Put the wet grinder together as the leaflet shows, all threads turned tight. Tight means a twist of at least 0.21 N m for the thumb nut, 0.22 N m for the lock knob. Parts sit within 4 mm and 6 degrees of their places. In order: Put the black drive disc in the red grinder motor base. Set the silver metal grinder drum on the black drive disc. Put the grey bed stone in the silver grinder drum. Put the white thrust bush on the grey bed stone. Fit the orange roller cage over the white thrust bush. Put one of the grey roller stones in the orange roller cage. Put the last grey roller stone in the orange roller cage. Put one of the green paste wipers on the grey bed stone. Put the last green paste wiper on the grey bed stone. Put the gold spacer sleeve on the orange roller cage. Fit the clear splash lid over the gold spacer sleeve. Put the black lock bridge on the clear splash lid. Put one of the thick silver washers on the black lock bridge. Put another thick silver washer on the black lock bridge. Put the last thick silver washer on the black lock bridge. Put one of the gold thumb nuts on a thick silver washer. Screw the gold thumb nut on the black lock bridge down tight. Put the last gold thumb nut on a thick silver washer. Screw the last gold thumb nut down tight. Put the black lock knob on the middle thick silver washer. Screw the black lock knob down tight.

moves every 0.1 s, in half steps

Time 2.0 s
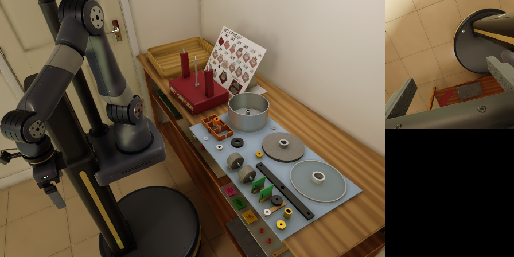C541 R396645360496600498459500591106e418550432

R583520556496514509494
R585520560495514511500
R583518559495514511500
R583520559497514512500
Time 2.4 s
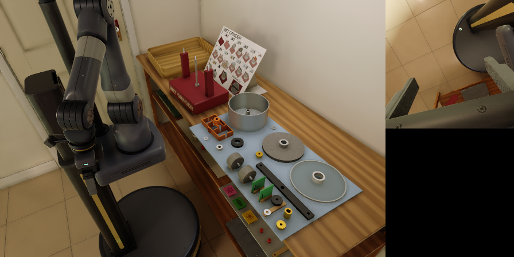C541 R414650373487599495469500595103e423548447

R586520559498514511496
R586520559498514511500
R586520559498516511500
R586520559498516511500
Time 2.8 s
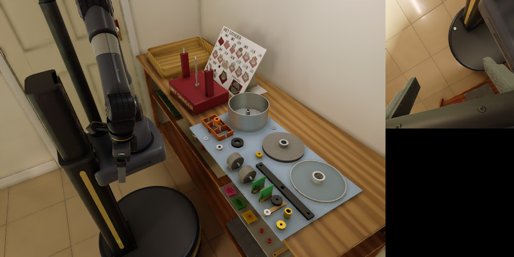C541 R432654386477597495480501598099e421548454

R586520559499514512495
R586520561499514512500
R588520560500514510500
R586520559500514510500
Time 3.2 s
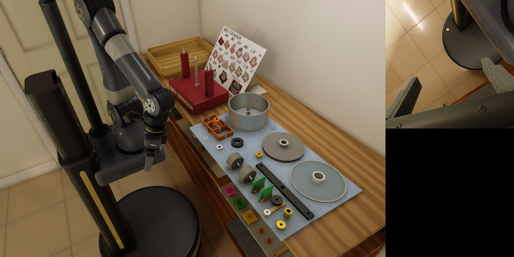C541 R450659400467594496490501600094e423548448

R588520560500516510496
R588520562502516511500
R588520562502514511500
R586520561502514511500
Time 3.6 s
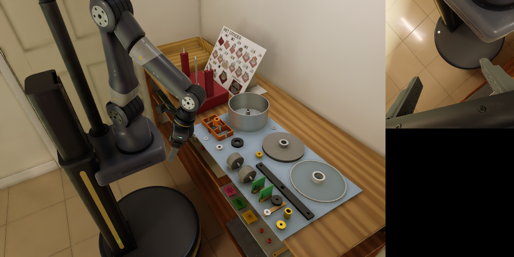C541 R468663413458591499501501600090e437549441

R588520562502516511495
R588520562504516512500
R588520562504516512500
R588520562504514512500
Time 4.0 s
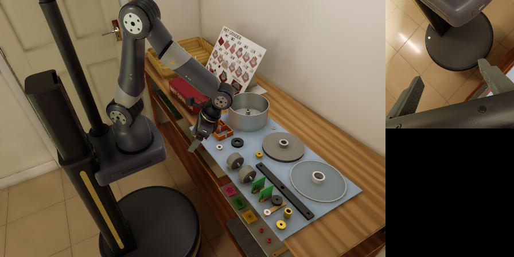C541 R487667427450586505512501599085e456555438

R588520562505514511496
R588520562505516511500
R585518563505516511497
R585520563505514511500
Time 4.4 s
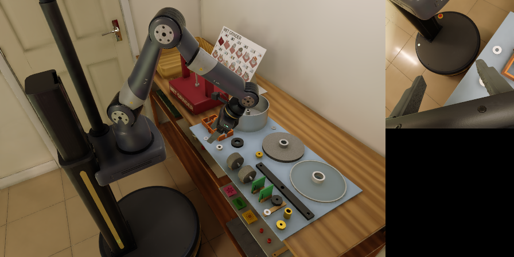C541 R505671441444582513523501597078e474564440

R588520562504514512500
R586520561505516511500
R584518562505516511496
R577516557505514511500
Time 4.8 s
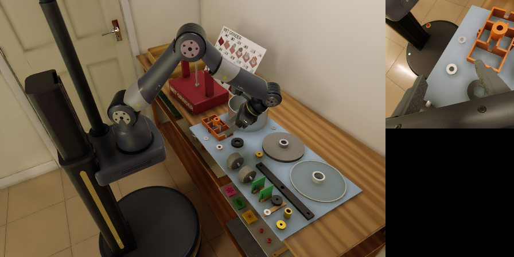C541 R524675454438576521533501594074e490578444

R567518548506512509500
R543522529
R521524515503504502500
R507514505
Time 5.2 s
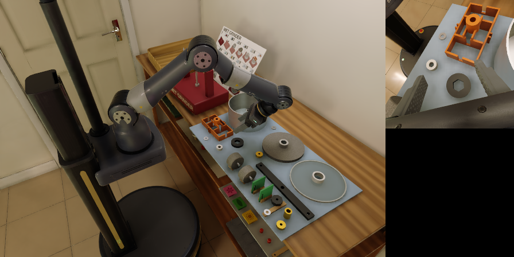C541 R532680460436573525537501593074e499589446

hold
hold
R498500499
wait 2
R497498498
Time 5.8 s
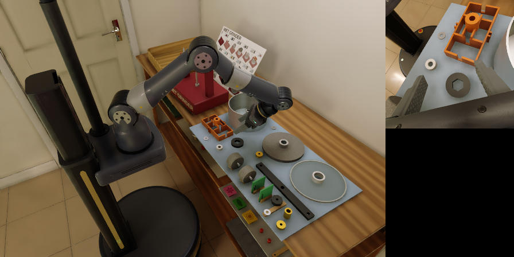C541 R532680460436573525538500593074e500589446

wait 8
R497498501
hold
hold
hold
R498510499
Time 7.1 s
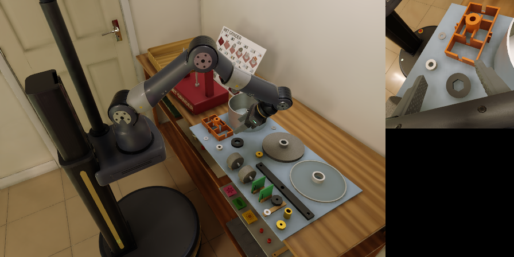C541 R532680460436573525538500593074e499589446

R497526501
R497544501500502500500
R497556501
R496562499
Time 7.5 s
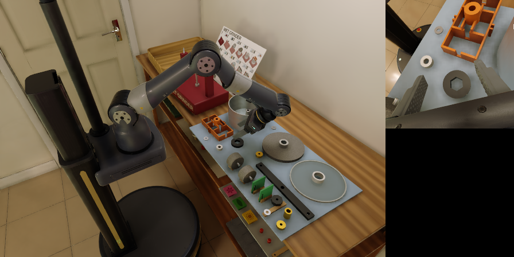C541 R531689460436573526538500592074e502594446

R496560499
R497550501
R500540500
R500530500
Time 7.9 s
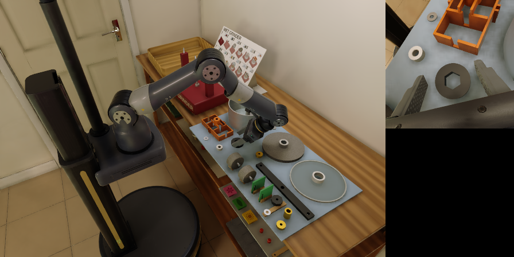C541 R531700460436573526538500592074e506601446

R498522499
R498510499
hold
hold
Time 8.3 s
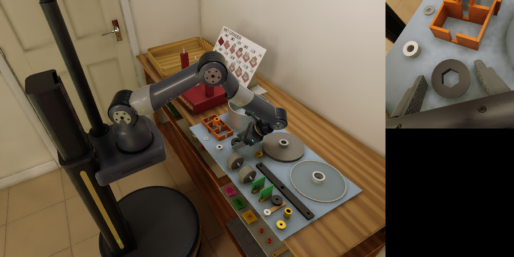C541 R531704460437573526538500592074e507603446

R497498501500502500460
R497498501500502500460
R498498499500500500460
R498498499501500498460
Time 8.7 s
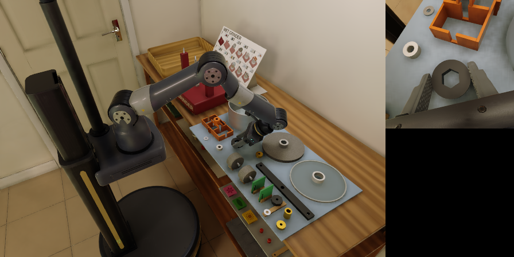C541 R531703460437573526539500592054e507603446

R498498499501500498490
R498498499500500500490
R500498500500500500490
hold
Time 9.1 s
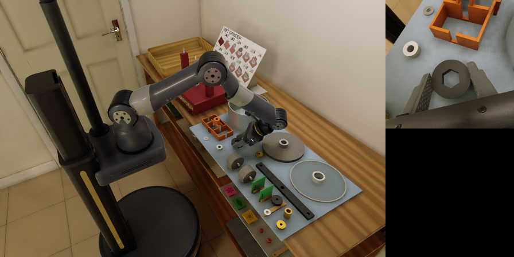C541 R531703460437573527539500592054e507602445

R497500501
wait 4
R497484501
R497466501
R494444508
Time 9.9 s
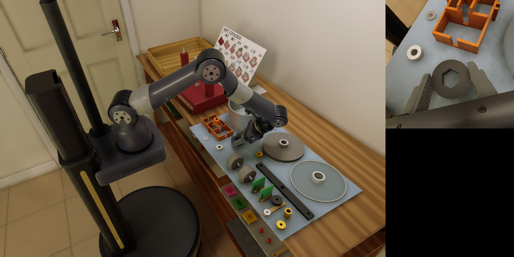C541 R531699460437573527539500592054e505600445

R488428518
R474422538500498500500
R462426559
R456434572
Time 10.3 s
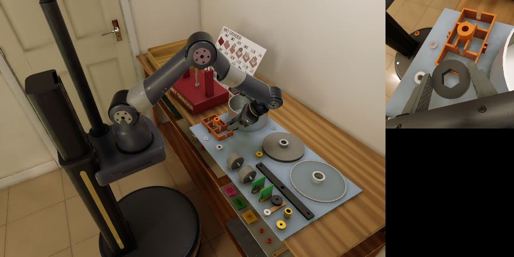C541 R525683470437573526538500592054e498587450

R454436575
R452436574500498500500
R452438574
R451438575
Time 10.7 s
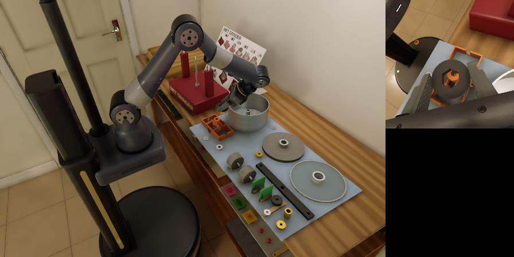C541 R515669487437574525537500593054e487575458

R452438574
R454438575502498501500
R455438573
R455438573
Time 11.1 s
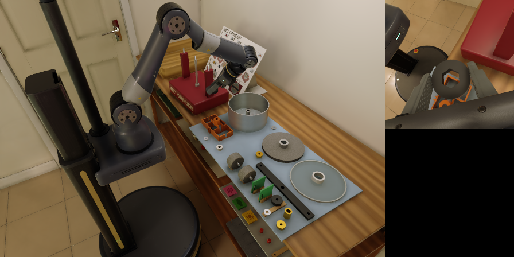C541 R505656503437573525536500593054e477567465

R452438574
R454440575500498500500
R456440579
R461446582
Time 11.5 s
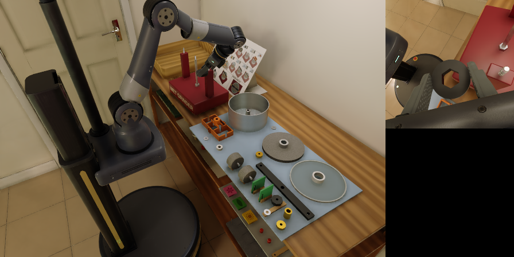C541 R495643521437574523535501594054e467562470

R466452586502500501500
R471460592502498501500
R477466598
R485474601
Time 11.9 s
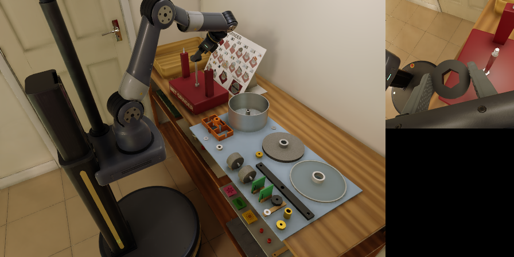C541 R489635542436573523534501594054e464563478

R490480600502500501500
R496488591
R500496582
R501508552
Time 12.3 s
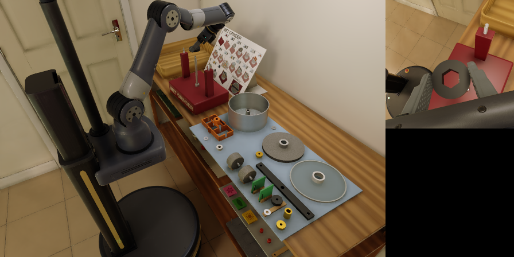C541 R488634561436573523534501594054e467570489

R500518524
R501514506
R501504498500498500500
hold
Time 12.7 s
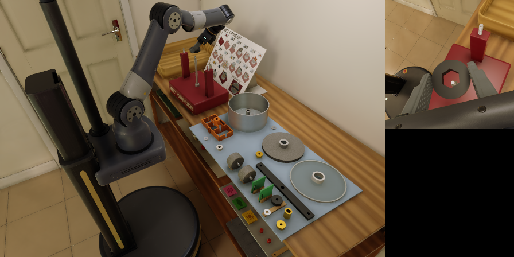C541 R489636563435573522533501594054e468573492

hold
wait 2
R501498496
hold
R499498494
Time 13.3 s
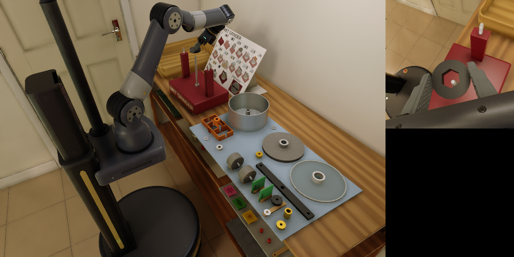C541 R489636563435573522533501594054e468573492

hold
hold
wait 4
R498512496
R498530496501502498500
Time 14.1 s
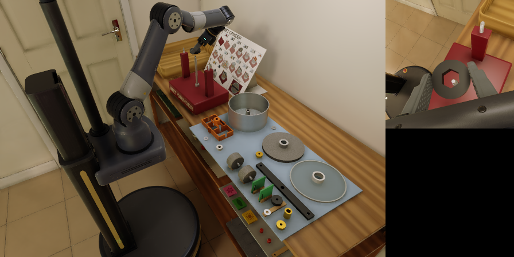C541 R489638562436573522533501594054e468573492

R497548498
R498558496
R499566497
R499566497
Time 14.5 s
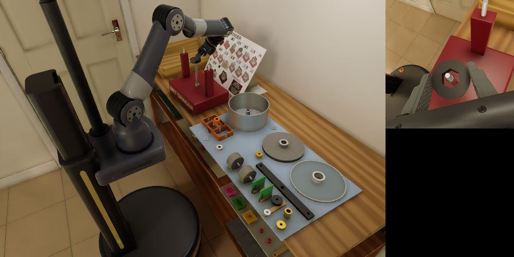C541 R488652562436573523534500594054e470575493

R499566497
R499566497
R498564499
R498566499
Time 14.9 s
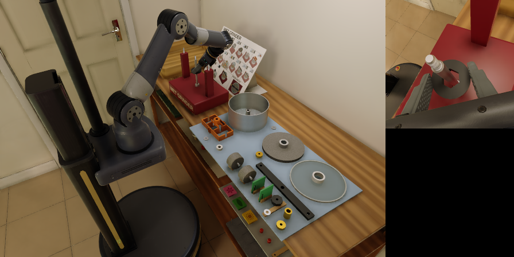C541 R488666562436573523534500594054e473580496

R499566497
R499564497
R499552497
R499538497
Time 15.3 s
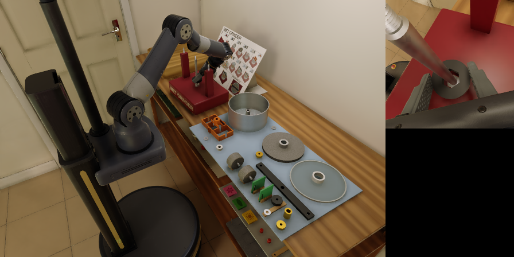C541 R488680562436573523534500594054e477587500

R499518497
hold
hold
R497506498
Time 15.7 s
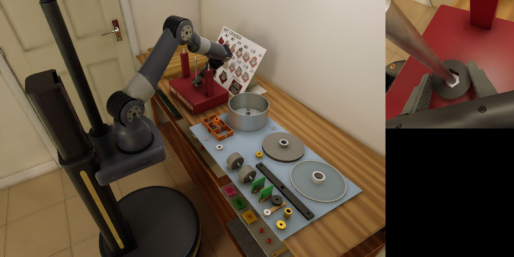C541 R488681562436574523534500594054e477588500

R497514498501500503500
R498518496
R499516497500500500500
R499516497
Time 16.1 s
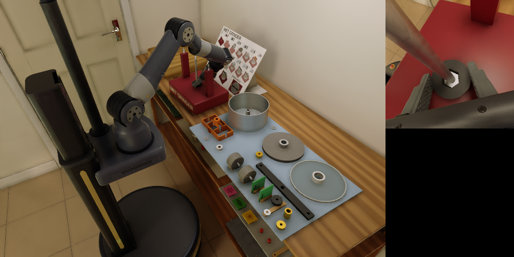C541 R488685562435573523534501594054e479590501

R499514497
R499508497
hold
hold
R499500497500500500516
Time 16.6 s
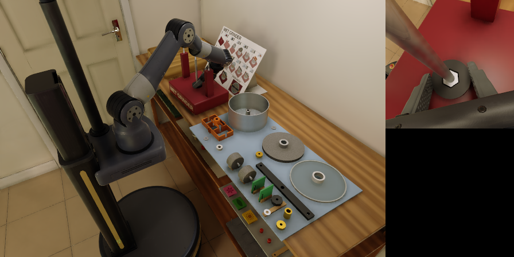C541 R488687562435573523534501594054e479591502

hold
hold
R498500499
hold
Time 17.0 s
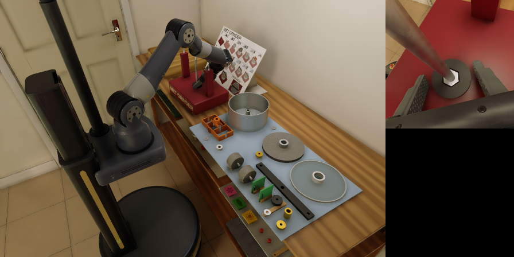C541 R488687562435573523534501594070e479591502

hold
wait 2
R498486499
R498468499
R498442499
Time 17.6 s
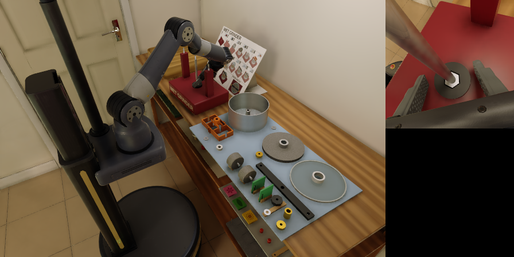C541 R488682562435573523534501594070e478590501

R497422498
R499404497
R502396497
R510394492499500497500
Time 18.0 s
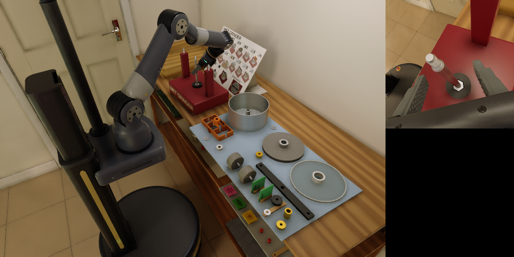C541 R489662562436573523534501594070e474581496

R523400484497500493493
R547418469495502487500
R573442457492502480489
R588466449491502474500
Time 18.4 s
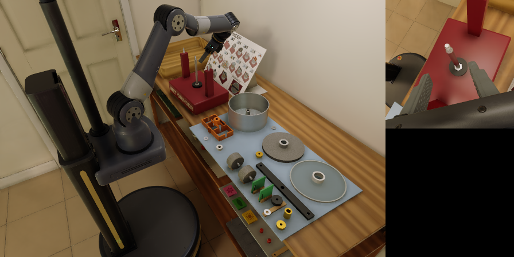C541 R501646555445581520535501594057e472575490

R593488445489502473495
R594512443489502473500
R593530445489504473494
R592538447489504473500
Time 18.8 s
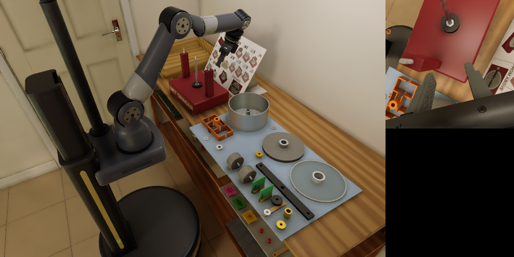C541 R522650544463592514538501593046e476576487

R591542448489502473495
R590546445489502473500
R589544447491502474494
R589544447489502473500
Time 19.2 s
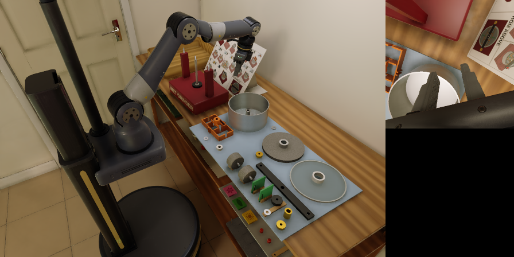C541 R542660532482598507539500592035e483581485

R588542449489502473496
R581538451490504476500
R570536458492502480500
R545534473495502487500
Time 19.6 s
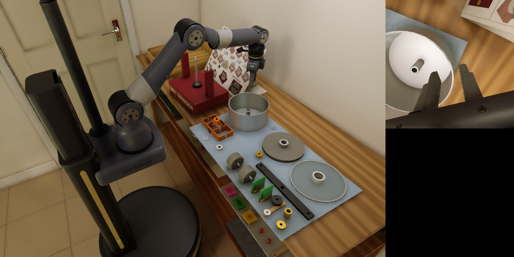C541 R559668523497600501541500591031e488586483

R521528487497500493500
R506516495498500496500
hold
hold
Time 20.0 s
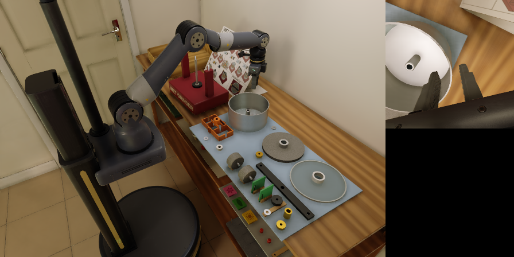C541 R561671522500600499541501591031e490588483

hold
hold
hold
R497498501
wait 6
R498510499
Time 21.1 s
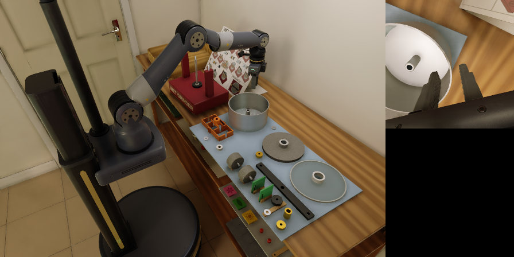C541 R561671523500600499541501591031e490588484

R498524499
R498540496
R498552496
R498556496
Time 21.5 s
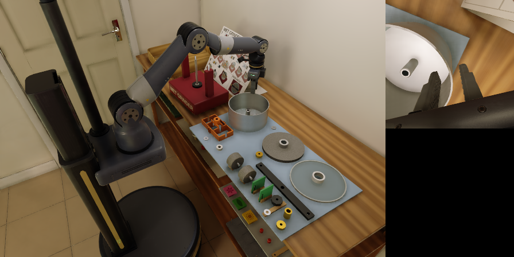C541 R560680522500600499541501591031e491591484

R498554499
R498546499
R498536499
R499524497
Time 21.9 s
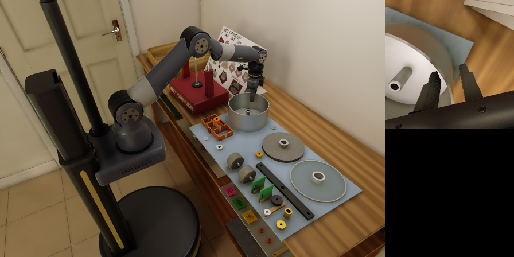C541 R560690522500600499541501591031e493595486

R499518497
R498510499
hold
hold
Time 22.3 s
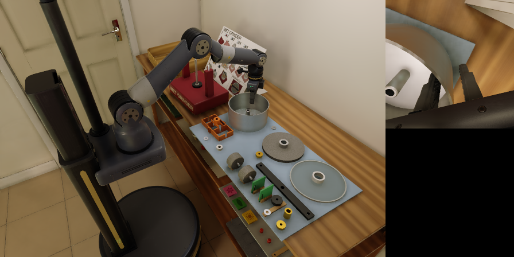C541 R560693522500600499541501591031e494596486

R499498497500500500469
hold
hold
hold
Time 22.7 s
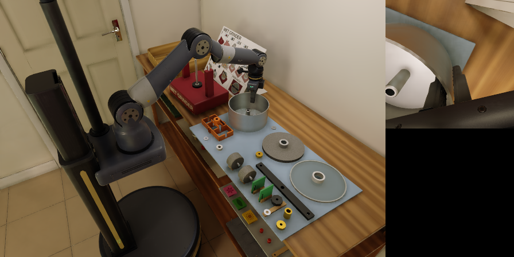C541 R560693522500600499541501591008e494596486

hold
hold
R498498499
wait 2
R498486499
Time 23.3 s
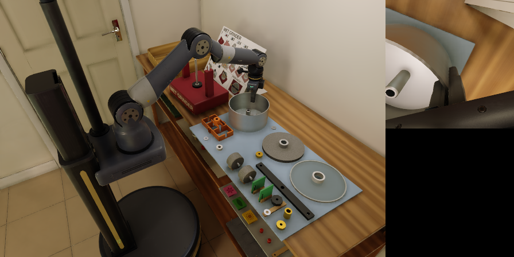C541 R560693522500600500541500591002e494596486

R498474499
R499462497
R498464496
R498472496
